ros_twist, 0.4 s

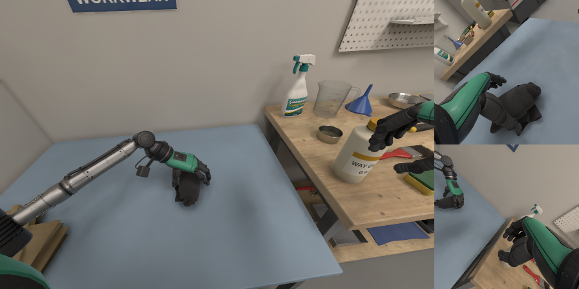R 411 -213 1112, 21 15 -97, 79 55 26, 30, tips 15 24 124, 21 69 125, 4 69 125, -13 70 122, -28 72 109. L 468 213 840, 1 -5 -100, -30 95 -5, 96, tips 15 12 123, 21 -106 124, 4 -106 125, -13 -107 122, -28 -104 102. Base. Head 14 33. Camera 137 22 1316, 75 20 -63, 24 -97 -3

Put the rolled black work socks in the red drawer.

right_twist: {linear: {x: 0.000, y: 0.000, z: 0.000}, angular: {x: 0.00, y: 0.00, z: 0.00}}
right_gripper: {position: 0.030}
right_thumb: {thumb_x: 0.000, thumb_y: 0.000, thumb_z: 0.000}
right_index: {index_x: 0.000, index_y: 0.000, index_z: 0.000}
right_middle: {middle_x: 0.000, middle_y: 0.000, middle_z: 0.000}
right_ring: {ring_x: 0.000, ring_y: 0.000, ring_z: 0.000}
right_little: {little_x: 0.000, little_y: 0.000, little_z: 0.000}
left_twist: {linear: {x: 0.000, y: -0.002, z: -0.025}, angular: {x: 0.00, y: 0.00, z: 0.00}}
left_gripper: {position: 0.096}
left_thumb: {thumb_x: 0.000, thumb_y: 0.000, thumb_z: 0.000}
left_index: {index_x: 0.000, index_y: 0.000, index_z: 0.000}
left_middle: {middle_x: 0.000, middle_y: 0.000, middle_z: 0.000}
left_ring: {ring_x: 0.000, ring_y: 0.000, ring_z: 0.000}
left_little: {little_x: 0.000, little_y: 0.000, little_z: 0.000}
cmd_vel: {linear: {x: 0.000, y: 0.000}, angular: {z: 0.000}}
head: {pan: 0.00, tilt: 0.00}
